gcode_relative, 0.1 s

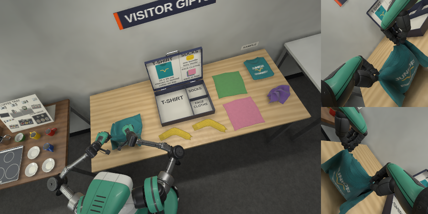R 533 -84 1017, 24 1 -97, 88 41 22, 0, tips 15 39 124, 22 52 126, 3 52 126, -12 47 122, -27 48 109. L 529 70 1020, 26 -2 -97, -87 43 -24, 0, tips 14 -43 124, 23 -54 127, 4 -46 124, -12 -47 122, -28 -49 110. Base. Camera -22 -414 2270, 48 4 -87, -21 -97 -16

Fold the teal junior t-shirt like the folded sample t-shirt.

T1 G91 G1 X-4.7 Y0.2 Z-8.4 A-0.1 B1.0 C0.0 S0.0
T2 G91 G1 X-4.6 Y0.3 Z-8.1 A0.0 B0.6 C0.0 S0.0
